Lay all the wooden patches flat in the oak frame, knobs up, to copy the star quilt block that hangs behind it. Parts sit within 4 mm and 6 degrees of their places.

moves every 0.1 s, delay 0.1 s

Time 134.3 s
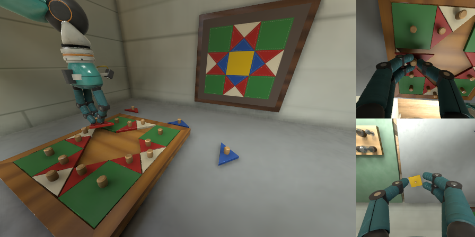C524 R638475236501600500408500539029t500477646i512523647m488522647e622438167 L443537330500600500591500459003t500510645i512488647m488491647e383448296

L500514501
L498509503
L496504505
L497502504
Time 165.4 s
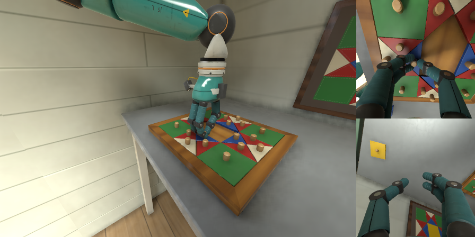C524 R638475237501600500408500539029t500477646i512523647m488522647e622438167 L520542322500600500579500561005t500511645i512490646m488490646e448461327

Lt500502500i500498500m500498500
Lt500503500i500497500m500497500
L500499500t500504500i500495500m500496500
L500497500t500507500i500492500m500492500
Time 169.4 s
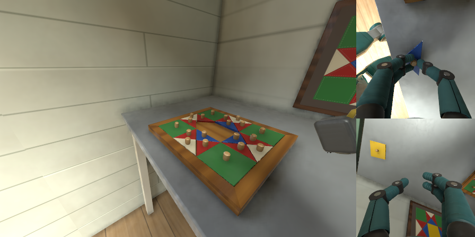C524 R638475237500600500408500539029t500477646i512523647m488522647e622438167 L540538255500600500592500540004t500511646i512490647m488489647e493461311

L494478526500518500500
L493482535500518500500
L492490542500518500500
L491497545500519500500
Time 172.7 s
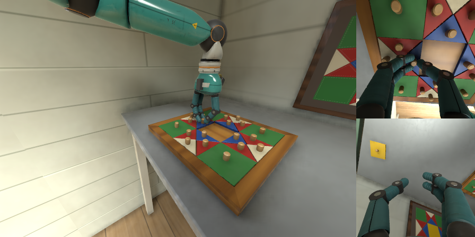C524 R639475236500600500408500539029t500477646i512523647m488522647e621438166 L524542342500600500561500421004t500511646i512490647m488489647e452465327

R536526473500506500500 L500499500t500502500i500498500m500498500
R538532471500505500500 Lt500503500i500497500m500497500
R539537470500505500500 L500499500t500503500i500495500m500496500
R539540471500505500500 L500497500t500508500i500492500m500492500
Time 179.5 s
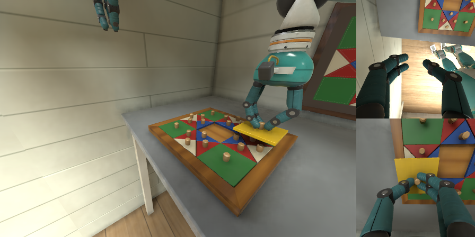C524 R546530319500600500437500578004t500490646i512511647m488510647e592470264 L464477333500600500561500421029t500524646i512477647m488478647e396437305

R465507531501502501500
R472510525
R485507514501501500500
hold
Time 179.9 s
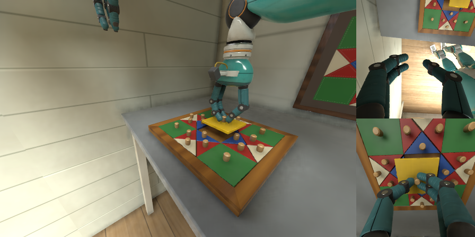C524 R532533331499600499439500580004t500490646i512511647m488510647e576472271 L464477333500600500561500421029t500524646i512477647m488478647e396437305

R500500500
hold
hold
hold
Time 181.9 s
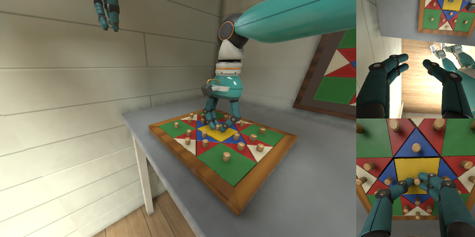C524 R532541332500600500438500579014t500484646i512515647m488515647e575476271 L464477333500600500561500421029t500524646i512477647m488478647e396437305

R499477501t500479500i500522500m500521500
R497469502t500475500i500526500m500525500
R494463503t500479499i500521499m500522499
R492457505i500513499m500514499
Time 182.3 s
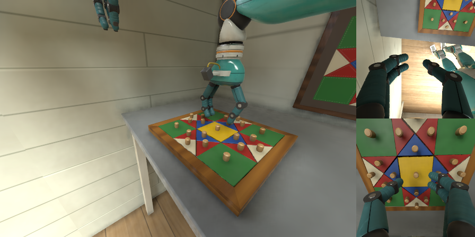C524 R530528332500600500438500579066t500458646i512542647m488541647e575469272 L464477333500600500561500421029t500524646i512477647m488478647e396437305

R489454506
R488453506e483471505
R487454507t500499500e480470504
R486455508
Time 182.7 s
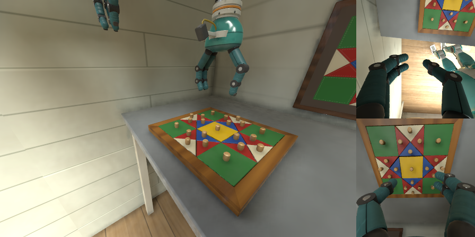C524 R525507335500600500438500579078t500452645i512547646m488547646e568457274 L464476334500600500561500421029t500524646i512477647m488478647e396437305

R484456509
R481462509
R481472509
R488485506
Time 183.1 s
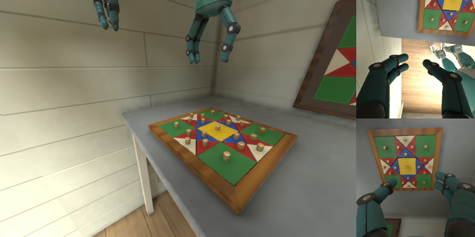C524 R518491339500600500438500578078t500452645i512547646m488547646e553448275 L464476334500600500561500421029t500524646i512477647m488478647e396437305

hold
R501500501
hold
hold
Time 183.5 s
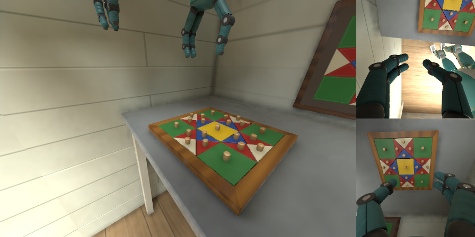C524 R517490339500600500438500578079t500452645i512547646m488547646e550447274 L464476334500600500561500421029t500524646i512477647m488478647e396437305

hold
hold
hold
hold
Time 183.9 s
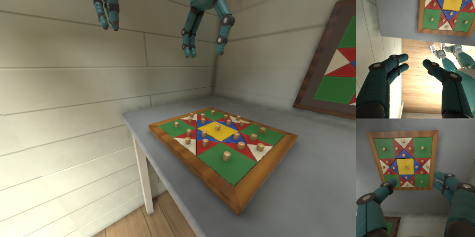C524 R517490339500600500438500578079t500452645i512547646m488547646e551447274 L464476334500600500561500421029t500524646i512477647m488478647e396437305

hold
hold
hold
hold
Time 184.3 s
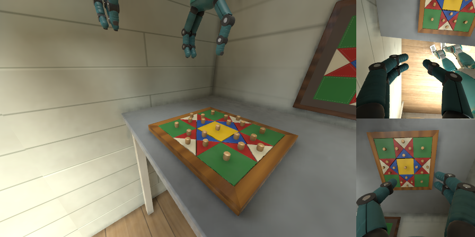C524 R517490339500600500438500578079t500452645i512547646m488547646e551447274 L464476334500600500561500421029t500524646i512477647m488478647e396437305

done
